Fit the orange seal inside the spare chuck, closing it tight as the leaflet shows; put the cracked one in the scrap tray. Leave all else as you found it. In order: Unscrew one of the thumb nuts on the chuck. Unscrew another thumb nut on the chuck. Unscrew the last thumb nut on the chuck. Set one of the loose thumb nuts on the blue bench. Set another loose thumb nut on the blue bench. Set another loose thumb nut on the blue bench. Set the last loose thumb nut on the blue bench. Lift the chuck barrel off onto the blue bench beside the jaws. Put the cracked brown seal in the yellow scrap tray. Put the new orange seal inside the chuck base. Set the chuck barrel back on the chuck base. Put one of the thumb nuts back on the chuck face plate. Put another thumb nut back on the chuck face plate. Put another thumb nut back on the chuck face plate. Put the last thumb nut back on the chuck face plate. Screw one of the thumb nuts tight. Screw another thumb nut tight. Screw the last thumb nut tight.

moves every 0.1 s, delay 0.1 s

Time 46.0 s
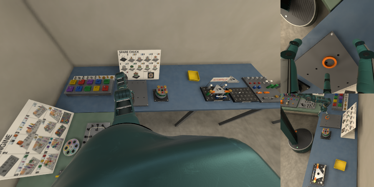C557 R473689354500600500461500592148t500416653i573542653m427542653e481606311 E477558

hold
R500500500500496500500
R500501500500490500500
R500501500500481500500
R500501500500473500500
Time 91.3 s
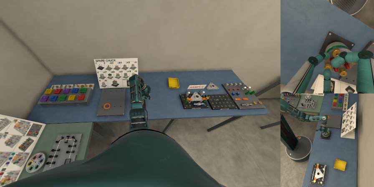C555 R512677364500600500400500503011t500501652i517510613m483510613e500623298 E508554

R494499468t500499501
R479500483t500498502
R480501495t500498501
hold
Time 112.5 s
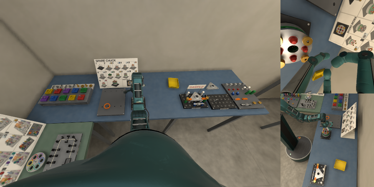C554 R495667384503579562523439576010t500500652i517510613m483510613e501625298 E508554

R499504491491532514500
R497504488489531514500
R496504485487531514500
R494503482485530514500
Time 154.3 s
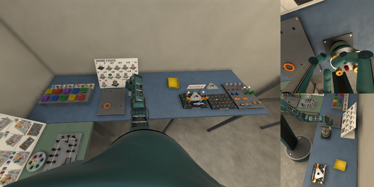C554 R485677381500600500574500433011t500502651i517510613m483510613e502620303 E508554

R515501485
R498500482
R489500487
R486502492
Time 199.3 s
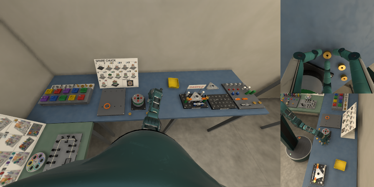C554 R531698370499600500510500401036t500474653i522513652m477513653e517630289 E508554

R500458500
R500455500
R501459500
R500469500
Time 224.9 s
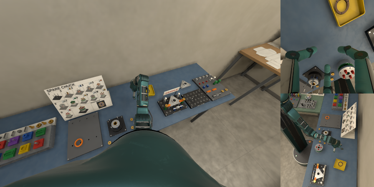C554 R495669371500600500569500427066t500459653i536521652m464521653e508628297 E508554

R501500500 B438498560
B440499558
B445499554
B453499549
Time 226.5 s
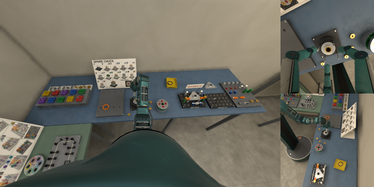C554 R495669371500600500569500427066t500459653i536521652m464521653e506628294 E508554

B500500500
R498499499
R491500497500498500500
R481500496500496500500
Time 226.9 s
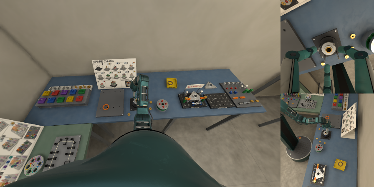C554 R494669371500600500569500427066t500459653i536521652m464521653e506628294 E508554

R468501493500494500500
R457502491500493500500
R450502489500491500500
R448501488500490500500
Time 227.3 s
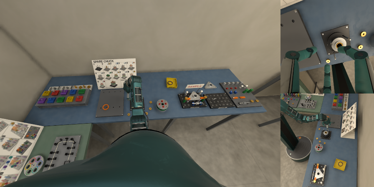C554 R479670367500600500575500434066t500459653i536521652m464521653e501629292 E508554

R448501488500490500500
R449501489500491500500
R448501489500491501500
R448501489500491501500
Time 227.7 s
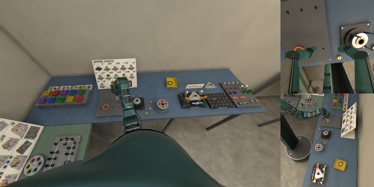C554 R457670362501600500584500446066t500459653i536521652m464521653e491628291 E508554

R448502488500491500500
R449503488500491500500
R450509489500492501500
R455517491500493501500
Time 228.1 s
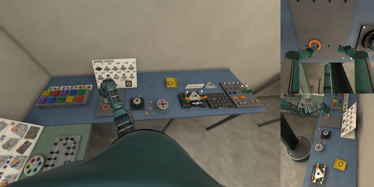C554 R434672357501600500591499458066t500459653i536521652m464521653e481625291 E508554

R468530493
R482538496500498501500
R493534498
R499523500501501501500
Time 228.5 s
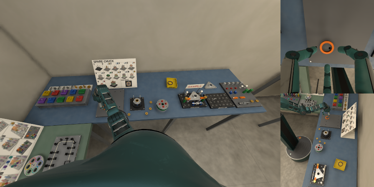C554 R422685354501600499593499463066t500459653i536521652m464521653e474621292 E508554

R501512500
hold
R501500500500500500500
hold
R501501501t500499500m499500500
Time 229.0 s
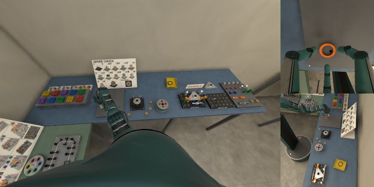C554 R422689354500600500593500462066t500459653i536521652m464521653e473621292 E508554

R501506501
R502510500
R501512500
R500513500
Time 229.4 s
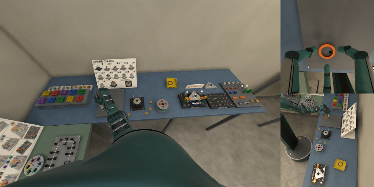C554 R422692354500600500593500462067t500458653i536521652m464521653e473621293 E508554

R500512500
R500510500
R500505500
hold
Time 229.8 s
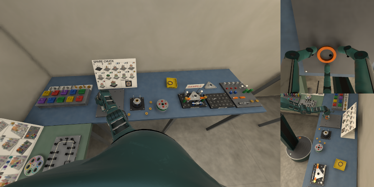C554 R423697354500600500593500462067t500458653i536521652m464521653e472619294 E508554

hold
Rt500503500i498499500m503499500
Rt500505500i496498500m505497500
Rt500505500
Rt500505500i496498500m505497500
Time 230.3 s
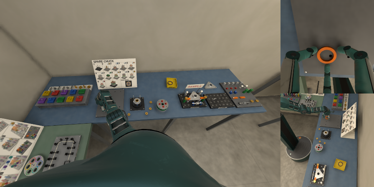C554 R422697354500600500593500462063t500461653i535520652m466520653e472619295 E508554

Rt500505500i496498500m505497500
Rt500502500i496498500m501499500
Rt500500499i496498501
Rt500502499i499500500m502499499
Rt500506499i496497499m507496498
R500501500t500507499i495497498m509495498
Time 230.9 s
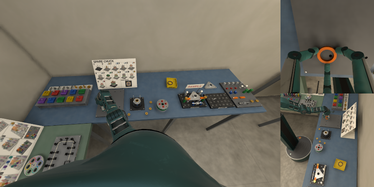C554 R422697354500600500593500462054t500464652i530517653m469518653e472619295 E508554

Ri494497498m508495498
hold
R501500500
R500496500
R500491500
R500486500
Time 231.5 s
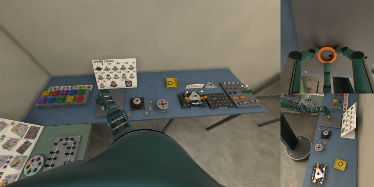C554 R423696354500600500593500462052t500466653i530517652m470518653e473619294 E508554

R500481500
R500471500
R502464500500501500500
R512460502500503500500
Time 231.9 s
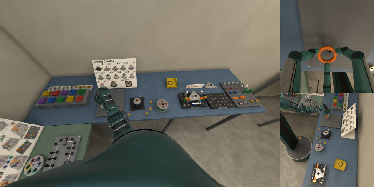C554 R422688354500600500593500462052t500466653i530517652m470518653e474622292 E508554

R524462504499505500500
R538475506499508500500
R547489508499510499500
R552498508499511499500
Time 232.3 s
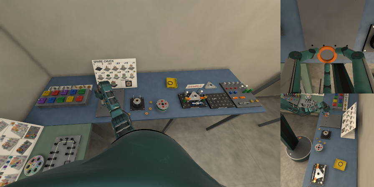C554 R432673356499600500589501455052t500466653i530517652m470518653e480625290 E508554

R553500509500511500500
R552501509500512500500
R552500509500512499500
R552500508500512499500
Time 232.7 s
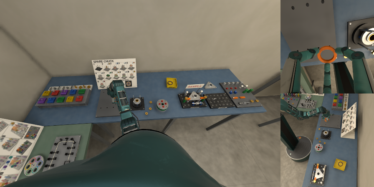C554 R454672360499600500581501441052t500466653i530517652m470517653e490630288 E508554

R551500508500512499500
R551500508500512499500
R550500508500512500500
R544500507500511500500
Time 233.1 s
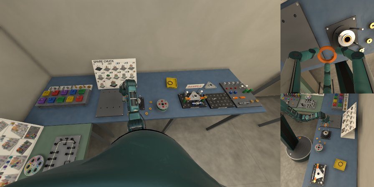C554 R477672363500600500568500427052t500466653i530517652m470517653e498632287 E508554

R537501506500509499500
R526502505500506499500
R516503503500504500500
R508502501
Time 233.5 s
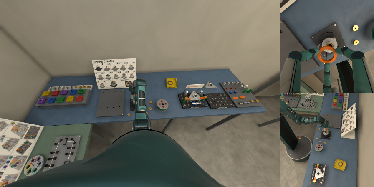C554 R493673366500600500558500419052t500466653i530517652m470517653e504632288 E508554

hold
R500500500500500499500
hold
hold
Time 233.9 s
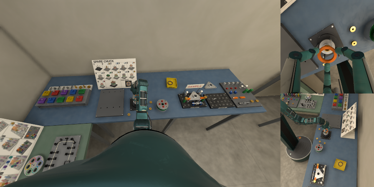C554 R495673366500600500557500417052t500466653i529517652m470517653e505632288 E508554

R499506500
R499513499
R500518498
R500520499
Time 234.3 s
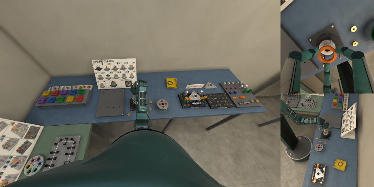C554 R495676366500600500556500417052t500466653i529517652m470517653e505632287 E508554

R500518500
R500514500
R500508500
hold
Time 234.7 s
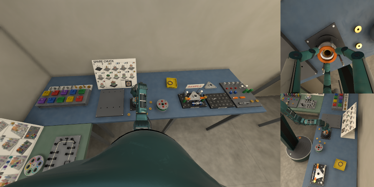C554 R495684366500600500557500417052t500466653i529517652m470517653e505633286 E508554

hold
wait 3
Ri494497498m506495499
hold
Rm506495498
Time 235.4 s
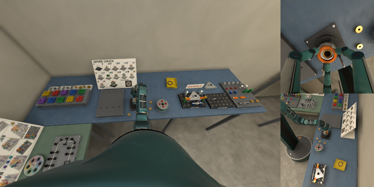C554 R495684366500600500557500417052t500466653i529517652m470517653e505633286 E508554

hold
hold
R501500500
hold
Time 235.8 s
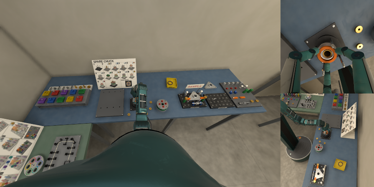C554 R495684366500600500557500417052t500466653i529517652m470517653e505633286 E508554

hold
hold
R500501499
R500502499
R500503500m506495498
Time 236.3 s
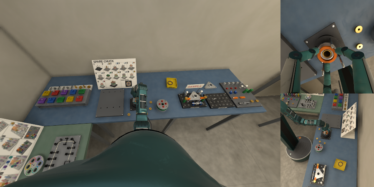C554 R495685366500600500556500417052t500466653i529517652m470517653e505633286 E508554

R500503500m506495498
Rm506495498
Rm506495498
R500500500m506495498
Rm506495498
Rm506495498
R500502500m506495498
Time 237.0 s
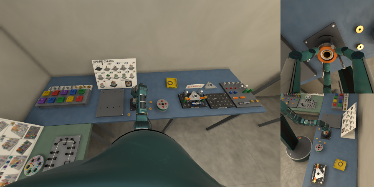C554 R495686366500600500556500417052t500466653i529517652m470517653e505633286 E508554

R500504500m506495498
R500504500m506495498
R500503500m506495498
Rm506495498
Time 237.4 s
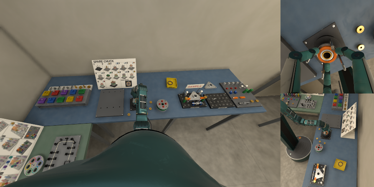C554 R495687366500600500556500417052t500466653i529517652m470517653e505633285 E508554

Rm506495498
Rm506495498
Rm506495498
Rm506495498
Rm506495498
R499501499m506495498
Rm506495498
Rm506495498
Rm506495498
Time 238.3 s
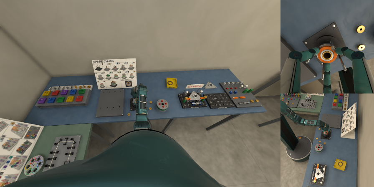C554 R495687366500600500556500417053t500465653i530517652m469518653e505633285 E508554

Rm506495498
Rt500504499i496498498m504496498
Rt500501500i498499500m502499500
Rt500499500i501500500m499500500
Rt500499500i501501500m499501500
Rt500498500i502501500m498501500
Rt500497500i502501500m498501500
Rt500496500i503502500m497502500
Rt500496500
hold
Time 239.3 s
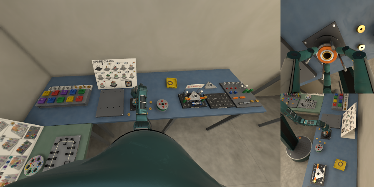C554 R495688366500600500556500417061t500461653i533519652m466519653e505633285 E508554

Rt500499500
R500498501
R500491501t500501500
R500482500
R500472500
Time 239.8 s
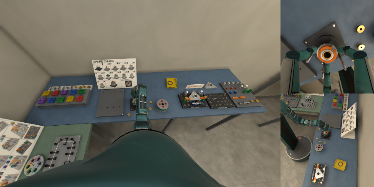C554 R495686366500600500557500418063t500459653i534520652m465520653e505633285 E508554

R501466500
R500470500
R500479500
R500490500
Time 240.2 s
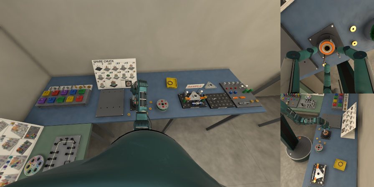C554 R495673366500600501557500417063t500460653i534520652m465520653e505632287 E508554

hold
hold
R508500499500501501500t500498500i502501500m498501500
R519500497t500492500i507504500m493504500
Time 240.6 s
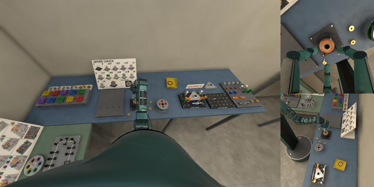C554 R495671366500600500557500417063t500460653i534520652m465520653e505632288 E508554

R532500495500501500500t500487500i512507500m489506500
R542500494t500484500i515509500m486508500
R547500493499502500500t500483500i516509500m484509500
R550501492499503500500t500482500i516509500m484509500
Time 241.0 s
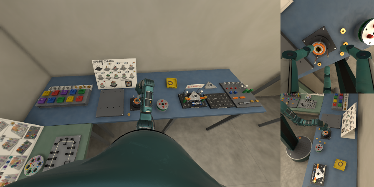C554 R508671364500600500555501417087t500447653i545526652m455526653e510632287 E508554

R551500492t500486500i513507500m487507500
R551500492500502500500m492504499
R551500493
R550501493500502499500
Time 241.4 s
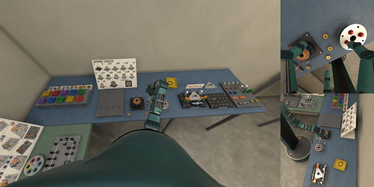C554 R529671361499600500552500415125t500429653i562536653m439535653e519632286 E508554

R547506493
R541511493
R527514496500500500500
R513514498500499500500
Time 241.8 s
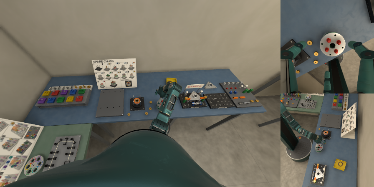C554 R550673358500600500551500414128t500428653i562536653m437536652e528629286 E508554

R504509500
hold
hold
hold
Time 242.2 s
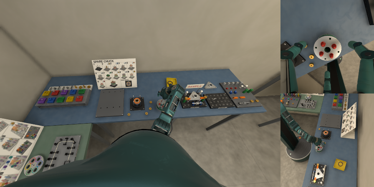C554 R553677357499600500552500414128t500428653i562536653m437536652e530629286 E508554

R500509499
R500519499
R500526499
R500528500
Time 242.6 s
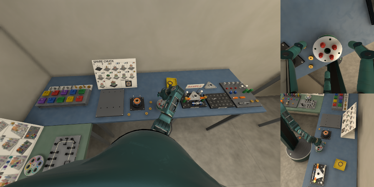C554 R553681357499600500552500414128t500428653i562536653m437536652e530629285 E508554

R500529500
R500528500
R500525500
R500520500
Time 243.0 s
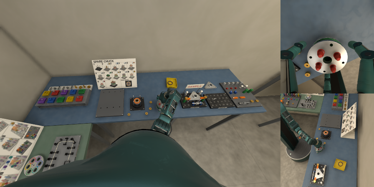C554 R553694357499600499552500414128t500428653i562536653m437536652e530629285 E508554

R500511500
hold
hold
Rt500503500i498499500m503498500
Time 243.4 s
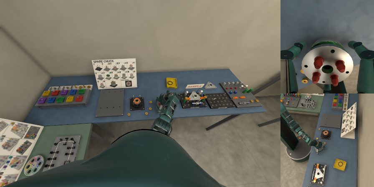C554 R553699357500600500552500414128t500428653i562536653m437536652e530628286 E508554

Rt500509500i493496500m508496500
Rt500512500i490494500m511494500
Ri490494500m511494500
Rt500505499i490494500m511494500
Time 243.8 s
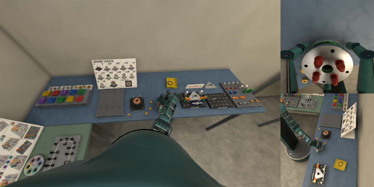C554 R553699357500600500552500414108t500438653i555532653m446531652e530628286 E508554

Rt500503500i490494500m504497501
R500500500t500505500i501500500m499500500
Rt500503500i489494499m513493499
Rt500523498i464479492m538478491
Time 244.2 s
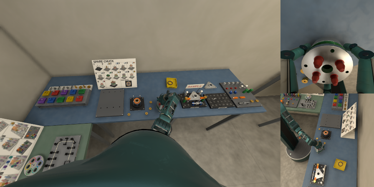C554 R553699357499600500552500414101t500442653i551529653m448530653e530629286 E508554

Rt500541490i445468475m556468475
Rt500547486i441466469m560466469
Rt500546487i442466470
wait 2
R500493501
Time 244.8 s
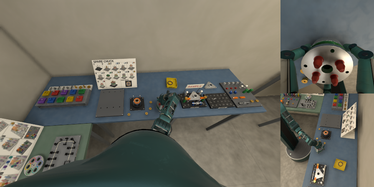C554 R553699357500600500552500414096t500443652i548528652m451528652e530629286 E508554

R500486501
R500474501500502499500
R500464501501504499500
R499451499501506500500
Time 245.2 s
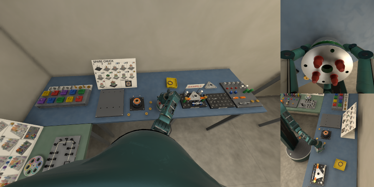C555 R553693356500600499550499413096t500443652i548528652m451528652e529629284 E508554

R497447499501507500500
R488448502501506500500
R476458504
R463471507
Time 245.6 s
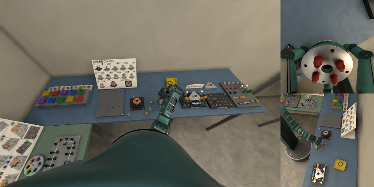C554 R549674357500600500542501409096t500443652i548528652m451528652e527631284 E508554

R452485507500498500500
R448493506499497500500
R449495507500497500500
R450495508501497500500
